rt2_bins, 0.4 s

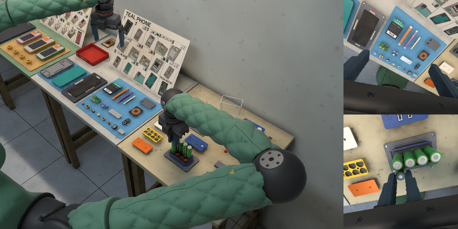R 595 -331 894, 0 0 -100, -36 -93 0, 17. L 846 57 1096, 0 0 -100, 0 -100 0, 110. Camera -188 -636 1882, 66 26 -71, 37 -93 0

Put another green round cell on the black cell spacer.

0 128 129 128 128 128 128 182 128 128 128 128 128 128 0
